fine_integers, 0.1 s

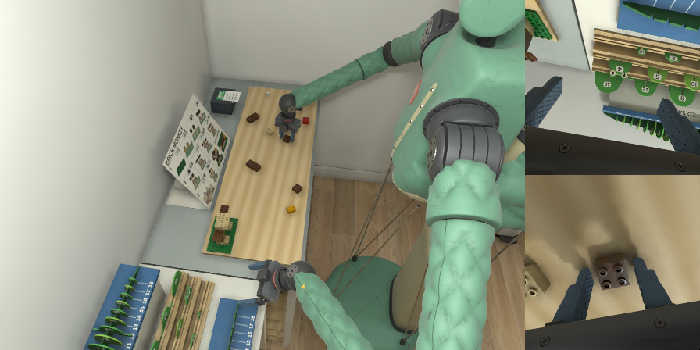R 566 -438 791, 0 0 -100, -97 24 0, 48. L 533 392 951, 77 0 -64, 0 100 0, 110. Base. Camera 358 891 2112, 16 -62 -77, -97 -23 -1
56597,-43787,79117,19353,-24729,-33,4763,53332,39187,95070,38,22697,-28,11000,0,0,0

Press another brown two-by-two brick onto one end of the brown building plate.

56601,-43786,79117,19456,-24635,-42,763,53343,39194,95060,37,22696,-32,11000,0,16,1
